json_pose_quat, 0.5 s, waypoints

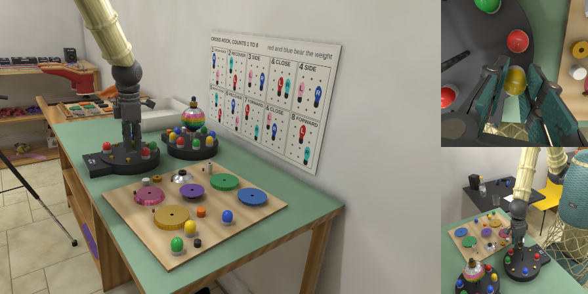R 648 -49 919, 1 0 -100, -35 -94 0, 24. Camera 214 -872 1305, 66 64 -39, 71 -70 5
{"arm": {"position": [0.648, -0.049, 0.919], "rotation": [0.001, -0.984, 0.176, -0.003], "gripper": 0.024}}

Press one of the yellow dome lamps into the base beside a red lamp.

{"arm": {"position": [0.634, -0.045, 0.901], "gripper": 0.000}}
